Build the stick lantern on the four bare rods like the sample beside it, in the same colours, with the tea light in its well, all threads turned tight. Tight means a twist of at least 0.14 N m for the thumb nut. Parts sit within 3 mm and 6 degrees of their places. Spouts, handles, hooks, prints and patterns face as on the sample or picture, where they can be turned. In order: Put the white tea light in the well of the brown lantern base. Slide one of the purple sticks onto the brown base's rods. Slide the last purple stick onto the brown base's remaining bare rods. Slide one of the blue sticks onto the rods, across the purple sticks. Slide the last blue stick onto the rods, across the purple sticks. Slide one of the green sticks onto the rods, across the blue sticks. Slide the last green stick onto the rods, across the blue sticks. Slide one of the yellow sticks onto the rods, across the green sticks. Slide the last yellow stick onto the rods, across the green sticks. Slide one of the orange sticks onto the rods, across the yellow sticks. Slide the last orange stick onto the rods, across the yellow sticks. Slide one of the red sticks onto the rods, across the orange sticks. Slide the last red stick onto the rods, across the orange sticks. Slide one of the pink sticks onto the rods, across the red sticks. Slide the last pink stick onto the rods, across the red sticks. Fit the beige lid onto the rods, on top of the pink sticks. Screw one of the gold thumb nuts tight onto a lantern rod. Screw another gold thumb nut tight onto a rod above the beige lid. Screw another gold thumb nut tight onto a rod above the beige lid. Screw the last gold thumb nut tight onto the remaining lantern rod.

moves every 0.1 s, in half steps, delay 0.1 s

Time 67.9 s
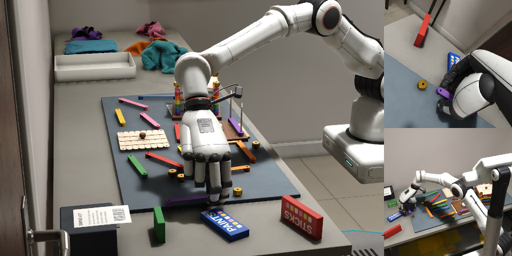C521 R513672588499600502523502403026t521542677i534589679m509589679r486557593l470556584e584583675

Rt500508499i500493499m500494499
Rt500509499i500494500m500494500
Rm500495500
R502500501498502499500t500503499i499500500m500499500
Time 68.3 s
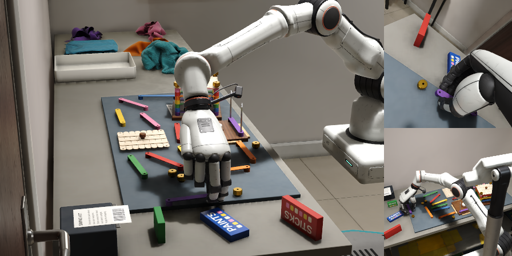C521 R513671588499600502523502403014t522546678i534581678m509582678r486557593l470556584e584583675

Rt500510497i499497498m500498498r500500499l500500499
Rt501517494i499494497m500495496r500500496l500500496
Rt502522493i499492497m500492496l501500496
Ri498492497r500500496l501501496
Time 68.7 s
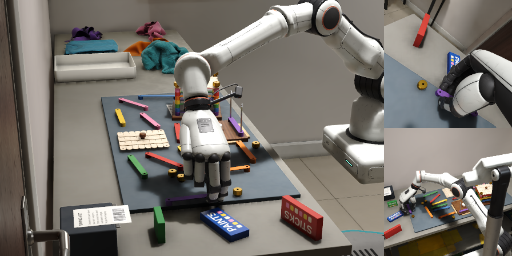C521 R513672588500600502522502403012t521548677i534581678m509582677r486557591l470556582e584583675

R502494501t502519494i498491497r500500496l501501496
R502490501m499491496r500500496
R502484501r500501496l500501497
R502480504r500501496l500501497
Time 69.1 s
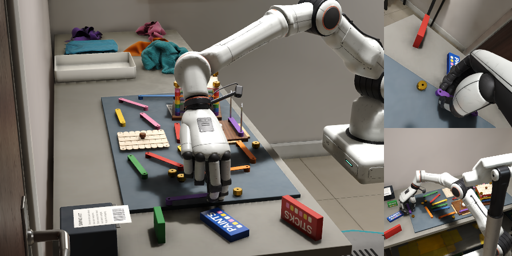C521 R513671588500600502522502403011t521549676i534581678m509582677r486557586l470557577e584583675

R499476514500504500500
R499474529500512500500r499501496l500501497
R495466558499528502500
R492458586499542502500
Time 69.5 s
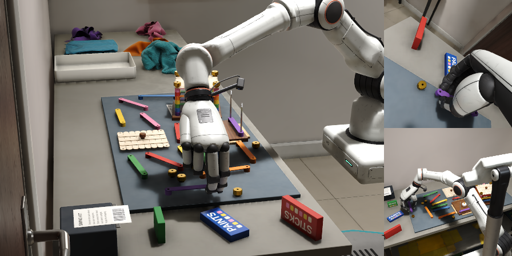C521 R513666592500600502516502401011t521549676i534581678m509582677r486559582l469558574e586580678

R489452606499550502500r500502498l500501499
R490456616500556500500
R489458621500558500500
R488456622500558500500
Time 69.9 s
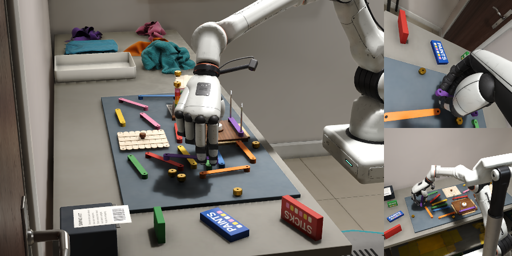C521 R510657614500600500477500403011t521549676i534581678m509582677r486560580l469559572e599564692

R488456622502558501500
R486456621503558500500
R486456621503558500500
R487458619503558500500
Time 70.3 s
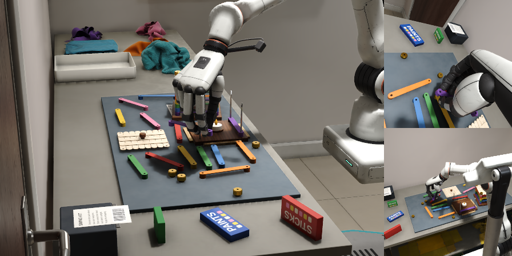C521 R507648640500600499437499422011t521549676i534581678m509582677r486560580l469559572e616555704

R489458621504558501500
R489460621504558501500
R486468614503556500500
R486478604503550500500
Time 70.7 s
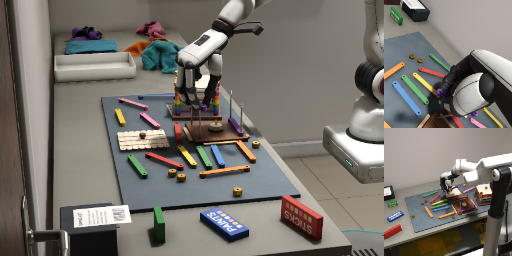C521 R505640666500600498410499456011t521549676i534581678m509582677r486560580l469559572e629551710

R491488577506536499500
R493494550506524499500
R497498525504512501500
hold
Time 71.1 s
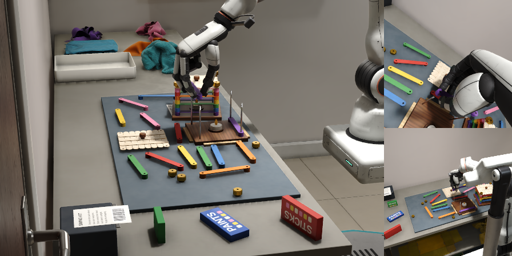C521 R503637681500600498402500480011t521549676i534581678m509582677r486560580l469559572e634551712

hold
hold
hold
R508512499501502498500
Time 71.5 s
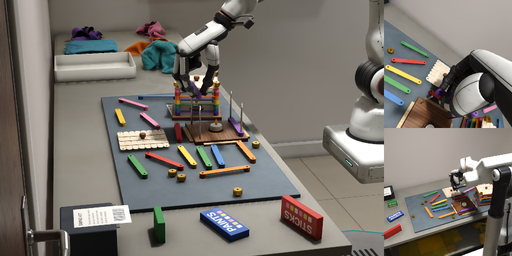C521 R503637681499600500402499480011t521549676i534581678m509582677r486560580l469559572e635551712

R515522496
R511520498
R503510500
R497506500t503518495r499501499
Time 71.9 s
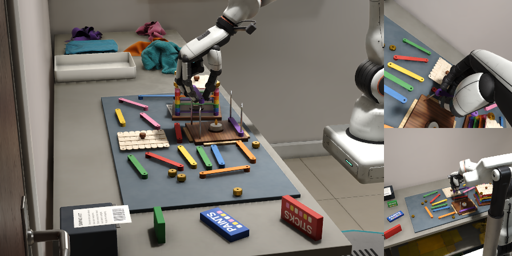C521 R505641681500600500402500481011t521549676i534581678m509582677r486560580l469559572e635551712

R496506499
R497506500
R500506500
R502508501
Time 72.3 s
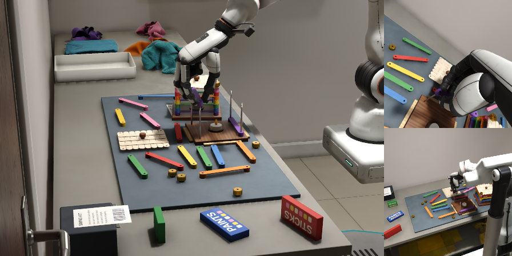C521 R504643680500600500402500481011t522549677i534581678m509581677r485561579l469559572e634551712

R502508501
hold
hold
hold
R502486501
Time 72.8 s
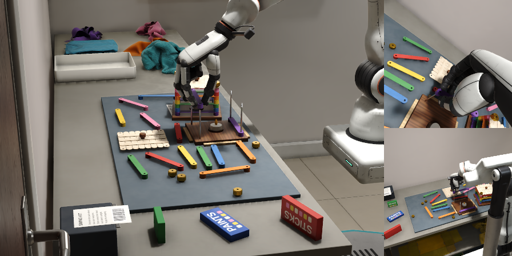C521 R504644680500600500402500481011t522549677i534581678m509581677r485561579l469559572e633551712

R502476501
R496468502
R494470505
R495480504
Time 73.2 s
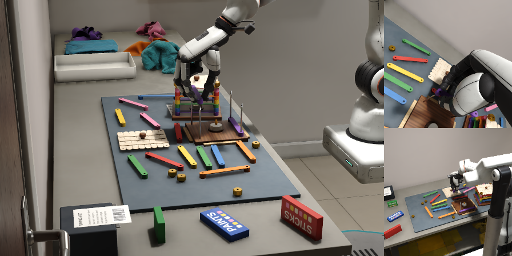C521 R504640680500600500402500481011t522549677i534581678m509581677r485561579l469559572e634551712

R499492502
hold
hold
R510510503
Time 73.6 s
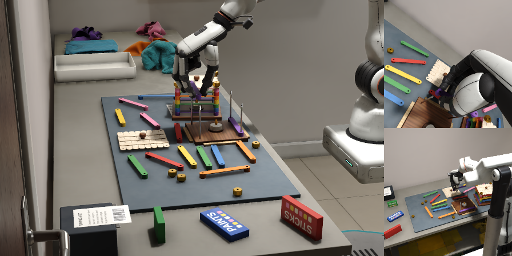C521 R503638681500600500402500481011t522549677i534581678m509581677r485561579l469559572e634551712

R517522500497498500500
R513520499
R502510501
R497506500
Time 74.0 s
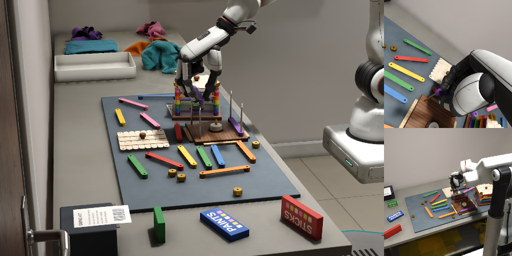C521 R505641681500600499402500480011t522549677i534581678m509581677r485561579l469559572e635551712

R497506500
R497504500
R497506500
R499508502
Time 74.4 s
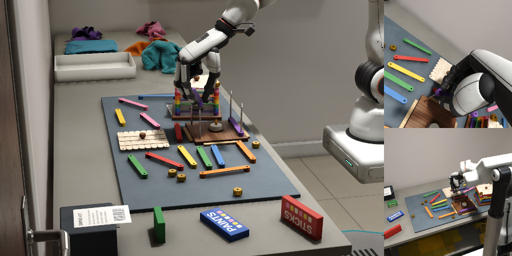C521 R504643681500600499402500480011t522549677i534581678m509581677r485561579l469559572e634551712

R502508501
hold
R502500501
Rt501518494
hold
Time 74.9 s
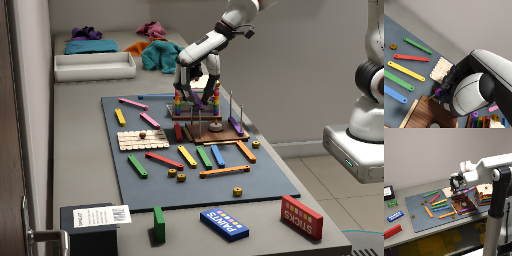C521 R504644681500600499402500480011t522549677i534581678m509581677r485561579l469559572e633551712

R502502501
R502514501
R502530501
R502550501
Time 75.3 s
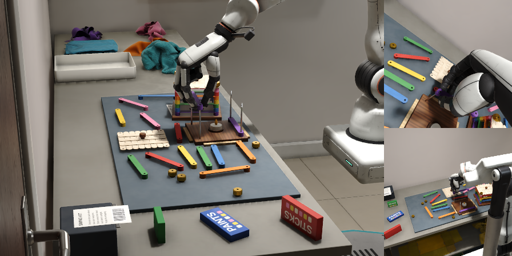C521 R504646681500600499402500480011t522549677i534581678m509581677r485561579l469559572e633551712

R502562501
R502568501
R502568501
R502554501
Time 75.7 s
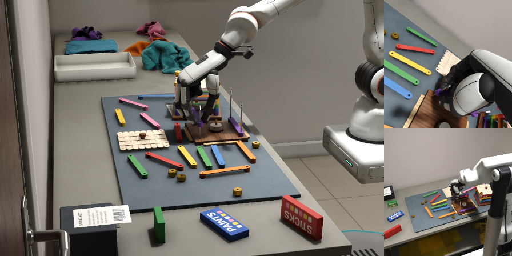C521 R504660681500600499402500480011t522549677i534581678m509581677r485561579l469559572e628551711

R502538501
R502518501
hold
hold
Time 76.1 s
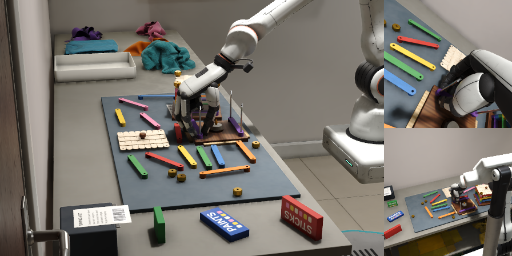C521 R504668681500600499402500480011t522549677i534581678m509581677r485561579l469559572e624552710

hold
R502498501
R502500501t501509497i499495498m499496498
Rt500499500i500499500m500499500
R502502501i500501500m500501500
Rt500499500i500502500m500502500
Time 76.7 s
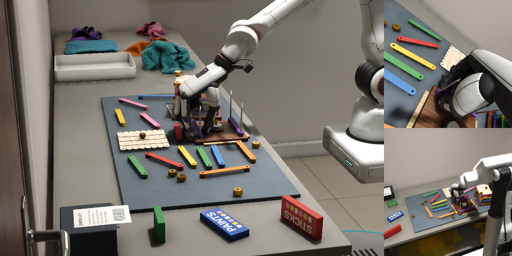C521 R504668681500600499402500480013t522547677i534581678m509581677r485561579l469559572e624552710

Rt500499500i500503500m500503500
Rt500498500i500503500m500503500
R500496500t500494500i500508500m500507500r500498505l501497503
R500494500t500495500l500498504
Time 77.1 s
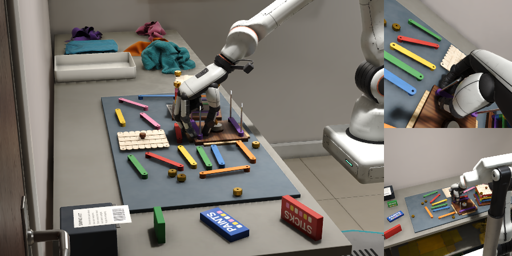C521 R504668681500600499402500480017t521546677i534584678m509585678r485561579l469559572e624552710

R502484501t500498500r500498510l501497508
R502470501r500499507l501500505
R500444503r500500505l501499503
R500414503r500500503l501500502
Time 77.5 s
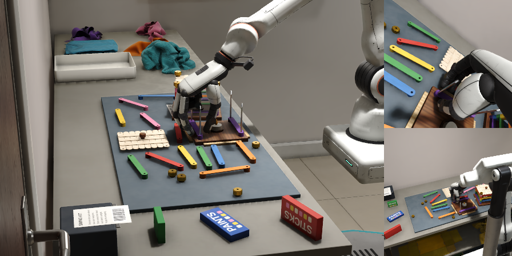C521 R504665680500600499402500480028t521542677i534591678m509590678r486558589l469556580e626552711

R495400514500506500500r500500503l500500502
R485408534498518499500l501500502
R472432562500532497500r500499502l500500502
R459456587501544498500r500499502l501500502
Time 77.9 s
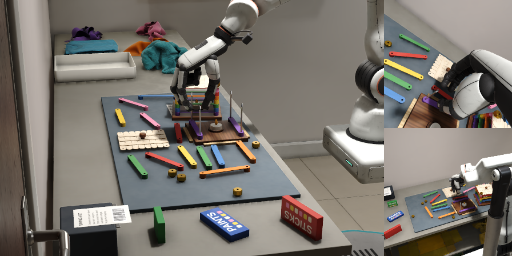C521 R503646684499600498401499486028t521542677i534591678m509591678r486558592l469556582e632551712

R451476605501554498500l501500502
R446482614501560498500l501499501
R445486616501560498500
R442488616503560500500
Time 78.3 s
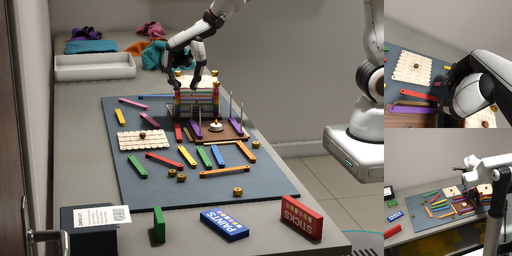C521 R493639705501600497403501524028t521542677i534591678m509591678r486557594l470556584e627552712

R445496616506562499500
R445504616506562499500
R446518612503558500500
R448538608503556500500
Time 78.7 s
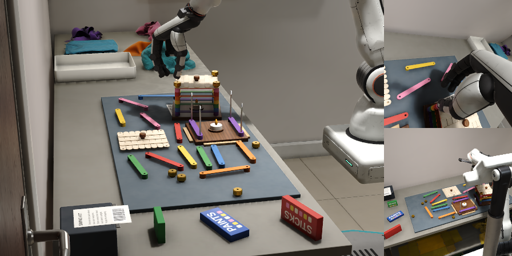C521 R481637729501600497423502564028t521542677i534591678m509591678r486557594l470555584e612555714

R452554603504554501500
R452562603504554501500
R453564599503552500500
R454566597503550500500
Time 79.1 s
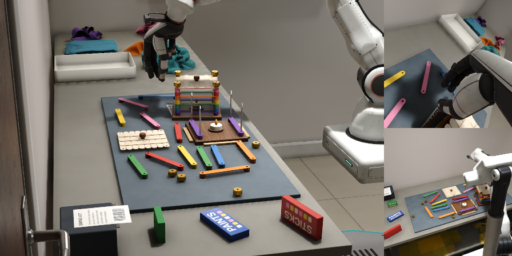C521 R471647752500600497455503589028t521542677i534591678m509591678r486557594l470555584e592565718

R457564593503548500500
R462562583503544500500
R470554565503534500500
R482538541503522500500
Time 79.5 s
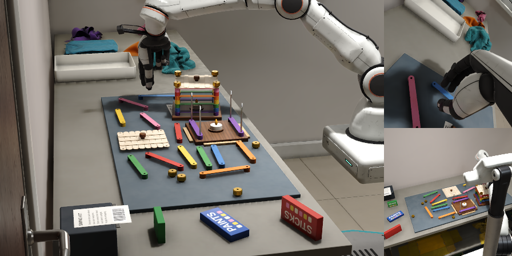C521 R461660772500600497488503599028t521542677i534591678m509591678r486557594l470555584e572585725

R492520521502510501500
R497506508502504501500
hold
hold
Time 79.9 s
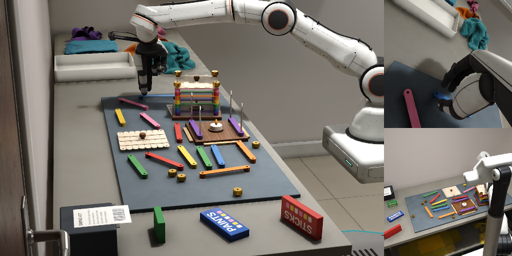C521 R459666778500600498499502600028t521542677i534591678m509591678r486557594l470555584e566595728

hold
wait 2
R502498497
hold
hold
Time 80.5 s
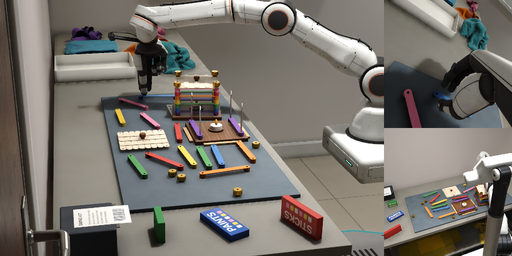C521 R459666778500600498499502600028t521542677i534591678m509591678r486557594l470555584e566595728

hold
R503512500
R503524500
R503526500
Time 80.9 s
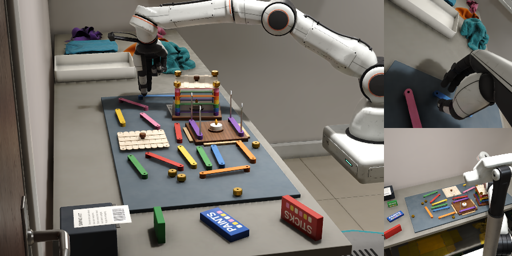C521 R459667778500600498499502600028t521542677i534591678m509591678r486557594l470555584e566595728

R503518500
R503510500
hold
hold
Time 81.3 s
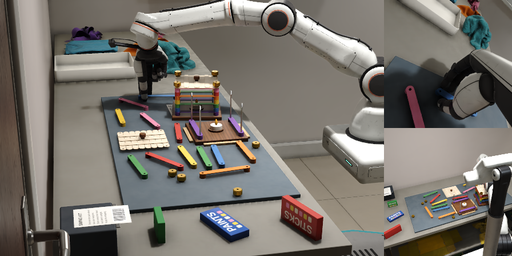C521 R459672778500600498499502600027t521542677i534590678m509591678r486557594l470555584e566595728

Rt500506499i500496500m500496500
hold
Rt500505500m500496500
Rt500503500i500495500m500496500
Rt500503500i500495500m500496500
